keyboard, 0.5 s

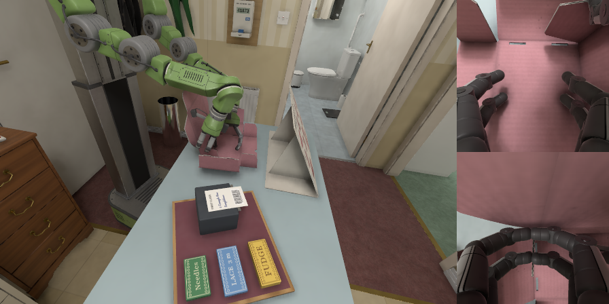R -73 474 646, -35 94 3, 11 1 99, 0, tips 19 -7 130, 18 3 130, -18 5 127, -18 -7 130. L 22 525 731, -7 81 -59, -99 0 12, 80, tips 19 48 147, 18 -48 147, -18 -46 146, -18 50 146. Base. Camera 553, 4 61 79, 100 -6 0

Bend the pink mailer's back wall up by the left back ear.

R> a47 r2 w3 l6 thumb 0 3 -3 index 0 -6 -5 middle 0 -7 -5 ring 0 6 -5 L> a2 r1
